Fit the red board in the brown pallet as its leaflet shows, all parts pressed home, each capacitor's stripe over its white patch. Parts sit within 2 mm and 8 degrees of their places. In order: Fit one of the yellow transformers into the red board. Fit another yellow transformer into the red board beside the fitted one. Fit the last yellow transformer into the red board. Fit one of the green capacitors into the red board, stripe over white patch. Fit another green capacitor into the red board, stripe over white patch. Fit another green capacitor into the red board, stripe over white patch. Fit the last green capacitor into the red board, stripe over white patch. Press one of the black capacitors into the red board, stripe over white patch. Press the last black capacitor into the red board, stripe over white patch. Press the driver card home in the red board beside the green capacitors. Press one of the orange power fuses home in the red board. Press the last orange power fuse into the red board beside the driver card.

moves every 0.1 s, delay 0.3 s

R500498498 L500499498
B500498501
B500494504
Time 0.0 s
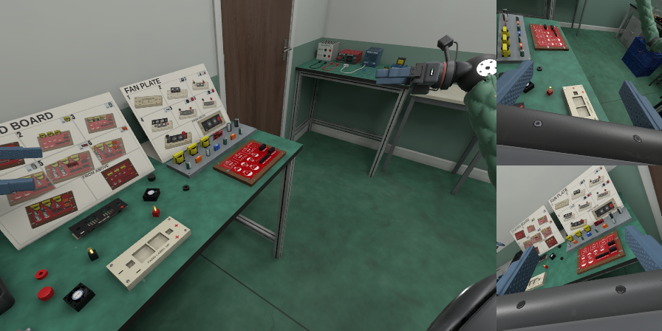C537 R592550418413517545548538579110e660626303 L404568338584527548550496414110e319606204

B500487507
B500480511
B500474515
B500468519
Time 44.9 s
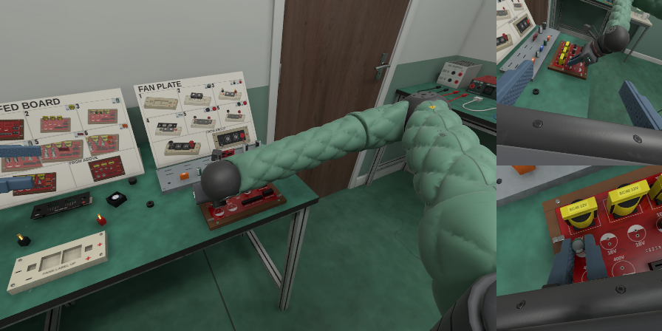C537 R476627379478578559594500535015e608562379 L405567337584527548550495414110e320605204

R501499500
R501500500
R501501500
R501503500
R501503500
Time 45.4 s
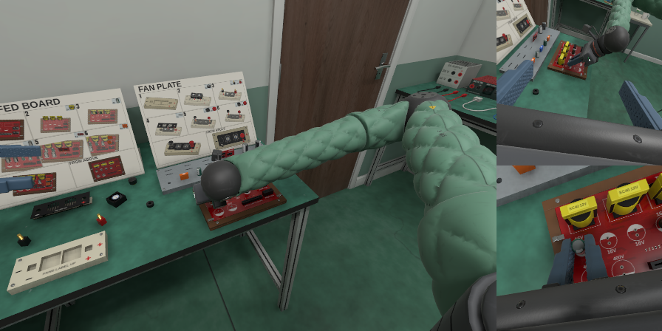C537 R476627379478578559594500535015e608562379 L405567337584527548550496414110e320605204

R501504500
R501504499
R501503499
hold
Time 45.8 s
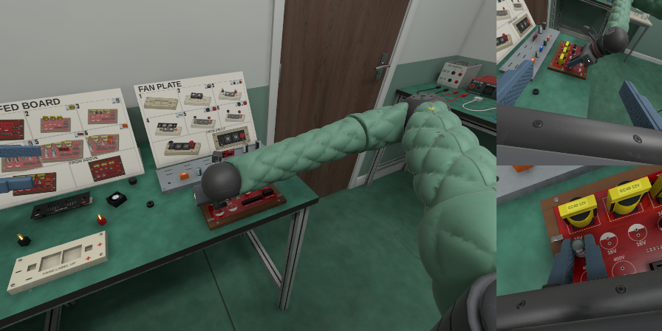C537 R476628379478578559594500535015e608563379 L405567337584527548550496414110e320605204

hold
R501500499
R501499499499500500510
R501499499499500500506
hold
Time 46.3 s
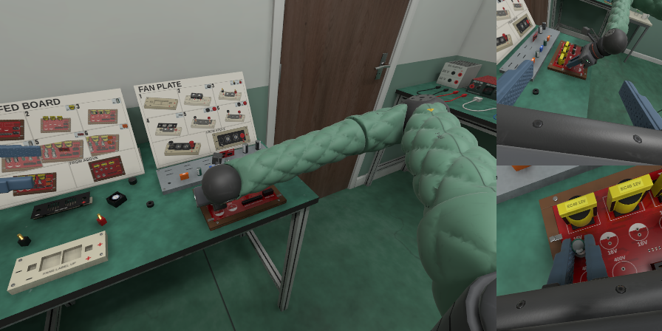C537 R476629380478577559594500535015e608563379 L405567337584527548550496414110e320605204

hold
R501496499
R501486499
R501476501500502500500e498487502
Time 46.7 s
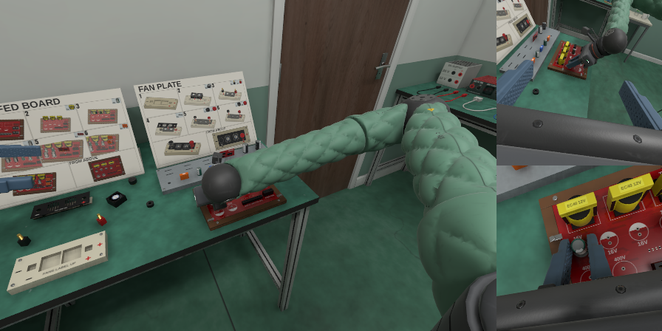C537 R476629379478578559594500535021e608563379 L405567337584527548550496414110e320605204

R503471511500508500500
R505474523500514500500
R507483533500518500500
R508492540500519500510
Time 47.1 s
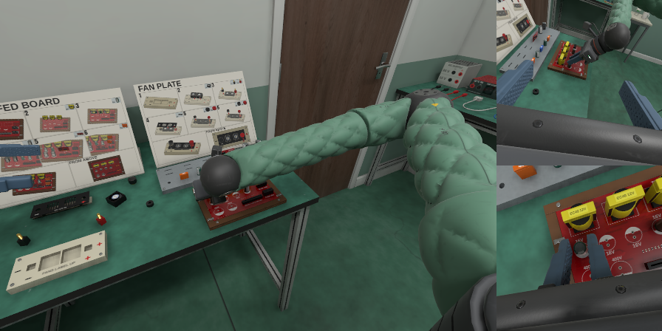C537 R476622380479578559594500533021e608559379 L405566337584527548550496414110e320605204

R509497542500519500500e489498505
R509499542500519500500
R509498542500519500500
R510499541500518500500
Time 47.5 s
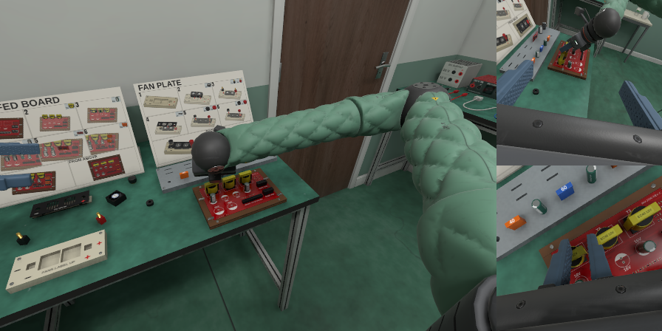C537 R479617397497578562600500505022e605556380 L405566337584527548550496414110e320605204

R509500542500519500500
R508503539501518500500e483504506
R507507528501514500500e485504505
R505510517500509500500
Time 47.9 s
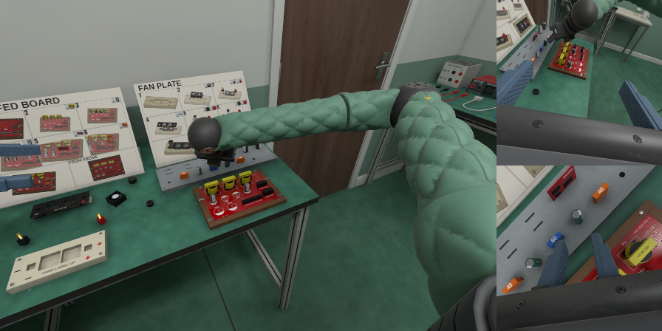C537 R483617415514579560597500477031e600557382 L405566337584527548550496414110e320605204

R503507507500505500500
hold
R501499499
R501499499
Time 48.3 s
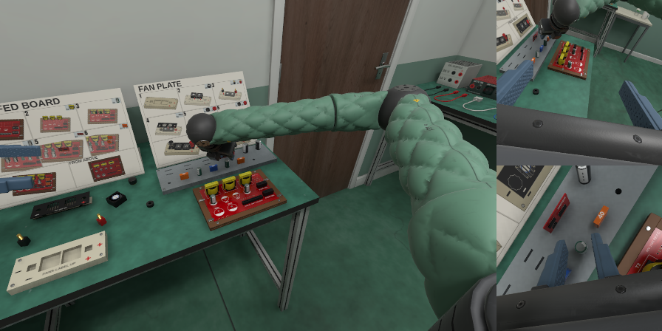C537 R485621424523579557593500463031e597559382 L405567337584527548550496414110e320605203

R501500499
R500506500
R500514500
R501517499
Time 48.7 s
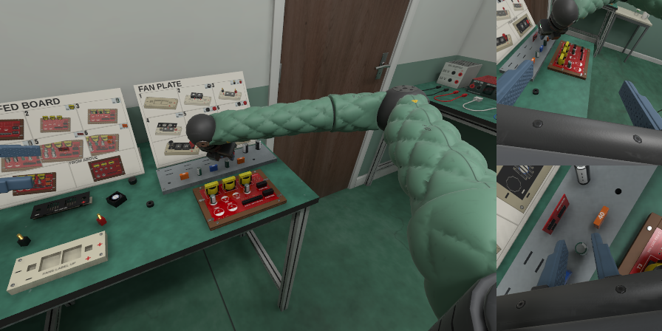C537 R485621424523579557593500462031e597559383 L405567337584527548550496414110e320605203

R501515499
R501507500
hold
R501499499
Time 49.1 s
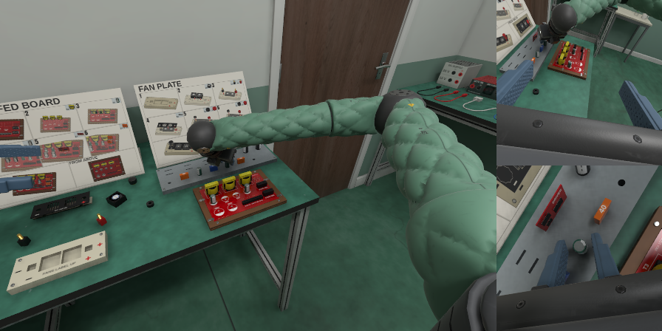C537 R484627424523579557593500462031e596562383 L405567337584527548550496414110e320605203

R501499499500500500469
hold
hold
hold
R501498499
